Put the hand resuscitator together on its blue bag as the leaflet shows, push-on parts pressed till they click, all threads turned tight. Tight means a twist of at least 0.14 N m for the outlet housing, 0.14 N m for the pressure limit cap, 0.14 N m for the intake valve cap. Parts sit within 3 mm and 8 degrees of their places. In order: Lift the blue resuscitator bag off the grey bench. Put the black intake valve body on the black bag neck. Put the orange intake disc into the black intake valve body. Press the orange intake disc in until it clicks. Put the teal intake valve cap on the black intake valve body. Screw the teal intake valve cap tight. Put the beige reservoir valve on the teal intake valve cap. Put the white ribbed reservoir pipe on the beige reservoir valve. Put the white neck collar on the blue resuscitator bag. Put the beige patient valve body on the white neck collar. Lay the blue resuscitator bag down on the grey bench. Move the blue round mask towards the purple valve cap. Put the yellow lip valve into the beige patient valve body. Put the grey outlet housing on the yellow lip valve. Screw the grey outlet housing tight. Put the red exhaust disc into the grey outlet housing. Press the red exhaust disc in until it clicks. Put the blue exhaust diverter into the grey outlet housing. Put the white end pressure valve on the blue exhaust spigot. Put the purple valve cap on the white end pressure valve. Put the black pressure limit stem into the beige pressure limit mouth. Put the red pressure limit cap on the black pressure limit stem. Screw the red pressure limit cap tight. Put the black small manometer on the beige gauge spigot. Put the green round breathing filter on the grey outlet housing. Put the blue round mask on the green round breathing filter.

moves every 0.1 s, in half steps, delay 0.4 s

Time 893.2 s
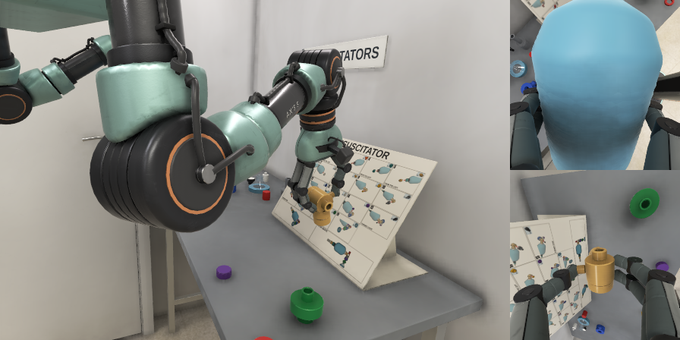C515 R534549395520595525413529459046t500469645i512532647m488532646e480519319 L438527468542590490457511410117t500567646i512433647m488433647e357512435

hold
hold
hold
R497502510505516509500 L502498506
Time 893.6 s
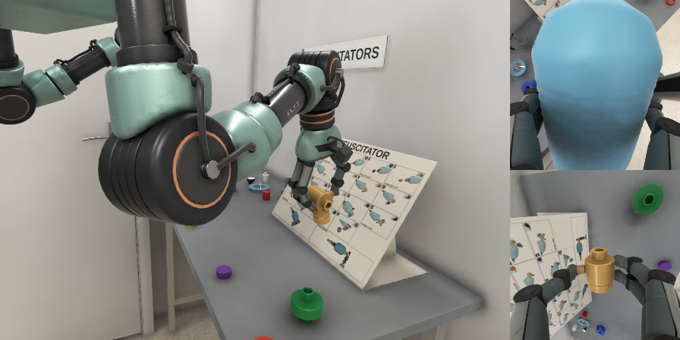C515 R534550397520595524413528459046t500469645i512532647m488532646e480519320 L439527470542590490457510410117t500567646i512433647m488433647e356512435

R494504519509534520500 L506500511502498499500
R494504530513552530500 L512500515
R494504538515562535500 L515500518502496499500
R492502543514570540500 L516500520
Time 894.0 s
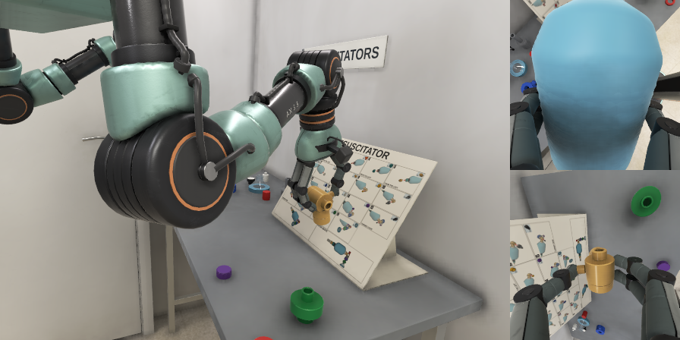C515 R534550396520595524413528459046t500469645i512532647m488532646e480519320 L438527469542590490457510410117t500567646i512433647m488433647e356512435

R492500543512568540500 L516502520
R490498544510568541500 L516502520502498499500
R489496540506568542500 L515502518502496499500
R487492541505570545500 L515500518
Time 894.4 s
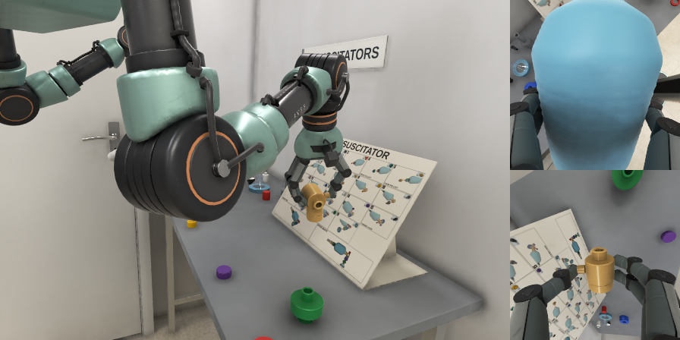C515 R532551402510596527401513492046t500469645i512532647m488532646e483519325 L441528473543590491459511410117t500567646i512433647m488433647e360513435

R487488543501570546500 L517502517
R489486542500566547500 L519500517502498499500
R490484544497566546500t500524493i500478494m500479494 L519502517
R489482542493566547500 L519500517
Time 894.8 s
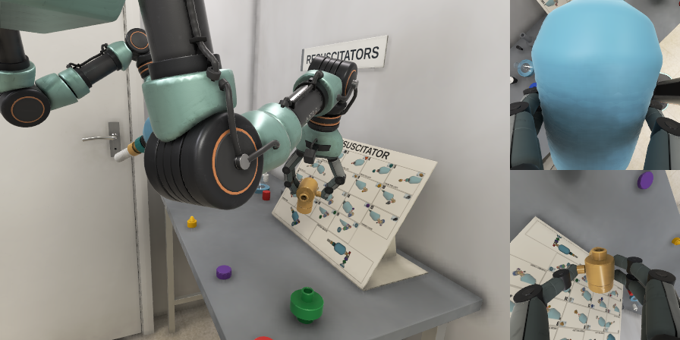C515 R530551412496595531409484538046t500469645i512532647m488532646e487519332 L444529477544590492460512409117t500567646i512433647m488433647e365514436

R486478543492564549500 L518500515
R485476541488562551500 L518500515502498499500
R487474541486562550500i500479494 L520500514
R487470541482562551500 L522500514
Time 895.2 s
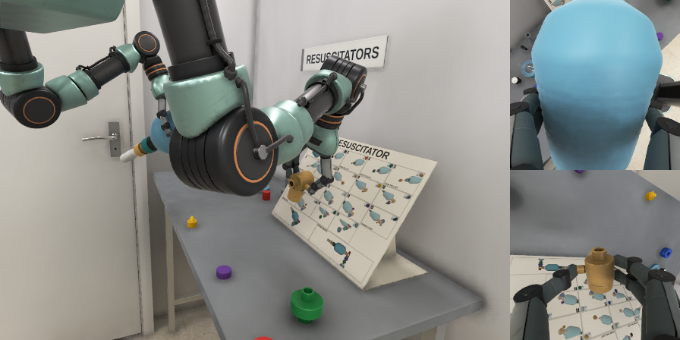C515 R528549421482592536447460575046t500469645i512532647m488532646e491518340 L448530482544589493462512408117t500567646i512433647m488433647e371514437

R488468538480558552500 L521500512
R488466538478556552500m500480495 L521500512
R485464537476556553500 L523498511
R485460537472554554500 L523498511501500502500
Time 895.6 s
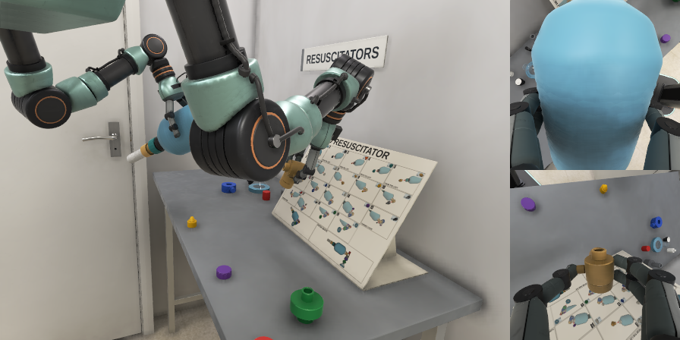C515 R525544431468586540500458591046t500469645i512531647m488531646e495515347 L452531485545589494463513408117t500567646i512433647m488433647e377514438

R485458535470552553500 L522498509
R487454534466550554500 L522498509501502502500
R487452534464548555500 L525498506500502500500
R486450532462546556500 L525498506500502500500
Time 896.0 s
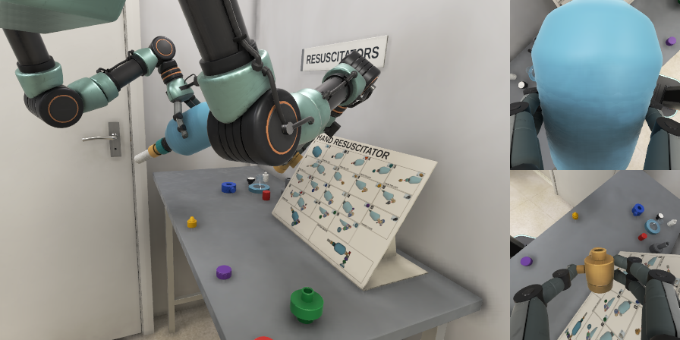C515 R522538439454578543548482586046t500469645i512531646m488531646e499512354 L457532488545589494463513408117t500567646i512433647m488433647e383514438

R486448532460544556500 L527498503500502500500
R485446531456542556500 L525496504501504502500
R487444528455538554500 L524496502
R486442526452536555500 L526494501501504502500
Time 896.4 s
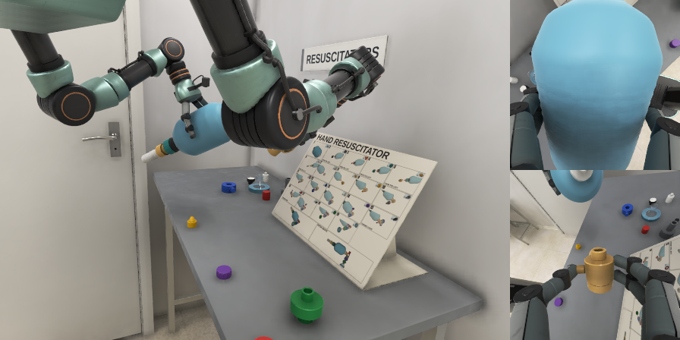C515 R519529447441568544574524563046t500469645i512531646m488531646e503508362 L462532491544590493462512408117t500567646i512433647m488433647e390513439

R487444524453532553500 L526496501
R490452519460524542500 L521494499501502502500
R491462512471516531500 L514496497501502502500
R495480504484508516500 L506494498
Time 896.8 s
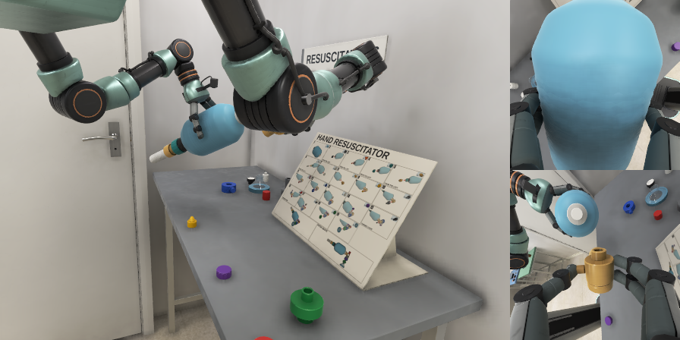C515 R516518454430556544570567526046t500469645i512531646m488531646e507503368 L468532492544590492460511409117t500567646i512433647m488433647e396512440

hold
L497494497500500500500
L497496497
hold
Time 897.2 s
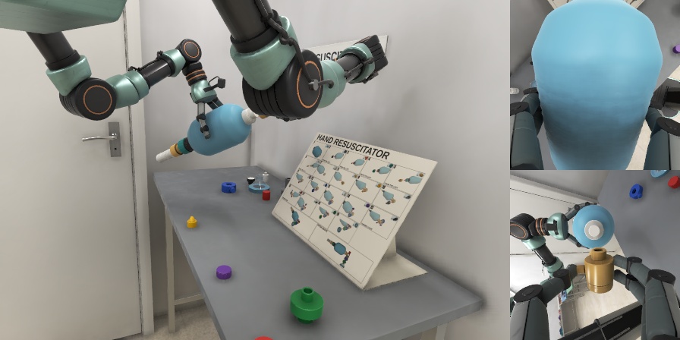C515 R514508458422546542548588493046t500469645i512531646m488531646e509498373 L473532492543590491458511410117t500567646i512433647m488433647e401510440

hold
hold
L499496498
hold
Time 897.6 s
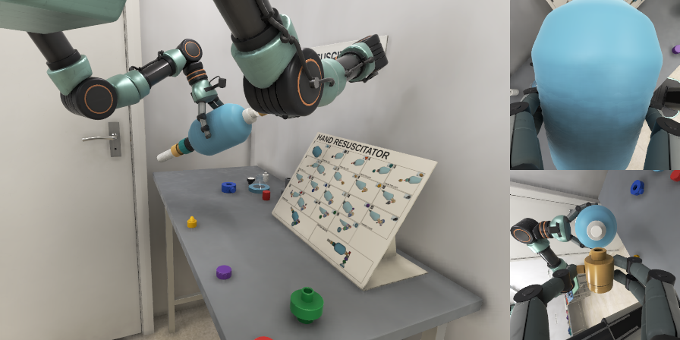C515 R514508459421545542545589490046t500469645i512531646m488531646e509498374 L473532492543590490457510410117t500567646i512433647m488433647e402510441

hold
L499496498
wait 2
R502498516500502500500
R502500535498502501500
R501500551497502499500
R497504552
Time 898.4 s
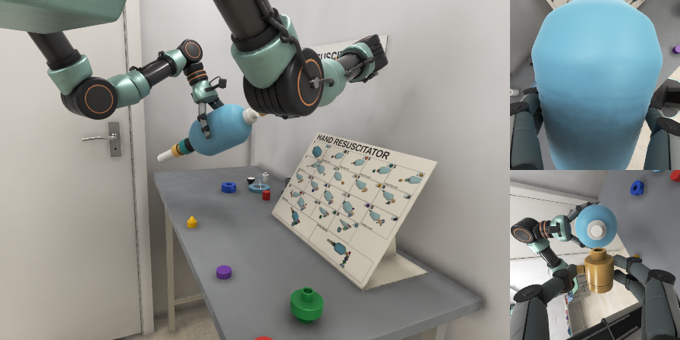C515 R514508459421545542545589490046t500469645i512531646m488531646e509498374 L473532493543590490457510410117t500567646i512433647m488433647e402510441

R494502538
R492502520499500498500
R495500504
hold
